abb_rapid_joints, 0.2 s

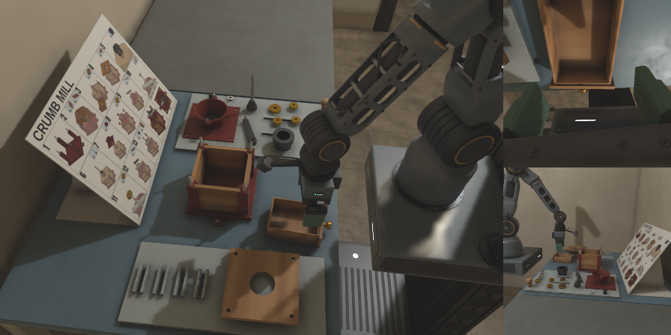R joints -22 5 140 0 35 15, 327 110 94, 1 0 -100, 13 -99 0, 94. Torso joints 520. Base. Camera 399 614 782, 7 -64 -77, -99 -12 2
MoveAbsJ [-22.4,4.6,139.6,0.0,35.4,14.8], vmax, fine, tool0;
g_MoveTo 94.0;
Set_torso [520.3];
Set_base [0.0,0.0,0.0];

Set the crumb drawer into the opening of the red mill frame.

MoveAbsJ [-25.1,3.8,141.8,-0.1,34.2,27.6], vmax, fine, tool0;
